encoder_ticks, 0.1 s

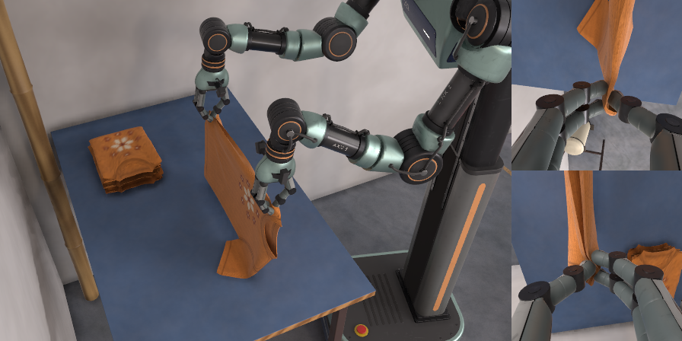R joints 35 -15 70 -11 -98 -11, 612 -111 263, 11 4 -99, 95 29 12, 0, tips 0 -10 144, 12 2 146, -12 3 146. L joints 14 2 105 -1 -110 17, 507 257 273, 15 5 -99, -94 -30 -16, 0, tips 0 20 143, 12 4 144, -12 3 144. Torso joints 932. Base. Camera 647 1122 1201, -9 -72 -68, -99 13 0
2445,1878,2840,1920,929,1918,0,0,-10,144,12,2,146,-12,3,146,2210,2066,3242,2032,794,2236,0,0,20,143,12,4,144,-12,3,144,932,0,0,2048

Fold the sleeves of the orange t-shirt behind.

2444,1878,2843,1920,927,1918,0,0,17,127,12,-19,133,-12,-20,133,2210,2066,3244,2032,792,2236,0,0,-4,132,12,21,133,-12,21,133,932,0,0,2048
